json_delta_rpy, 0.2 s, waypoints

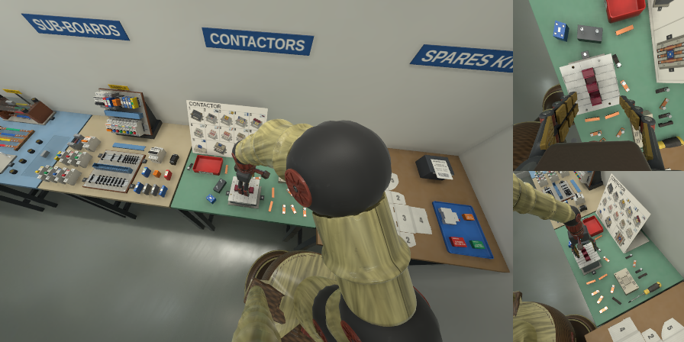R 338 410 147, 5 2 -100, 99 9 5, 87. Camera 34 225 929, 43 20 -88, 43 -90 0

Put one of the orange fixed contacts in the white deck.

{"arm": {"position": {"x": 52.1, "y": -81.7, "z": -19.6}, "rotation": {"roll": -0.7, "pitch": 0.9, "yaw": -14.4}, "grip": 0.22}}
